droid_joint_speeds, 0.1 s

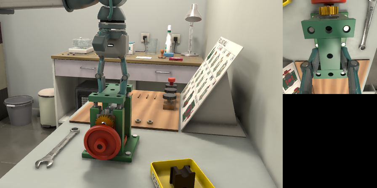R joints -4 94 135 135 0 -94 94, 777 47 162, 0 0 -100, -100 0 0, 40. Torso joints 653. Base. Camera 931 -569 336, -13 95 -28, 99 14 3

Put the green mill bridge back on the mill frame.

[0.00, -0.03, -0.001, -0.001, 0.00, 0.03, 0.00, 0.69, 0.000, 0.000, 0.000, 0.00]
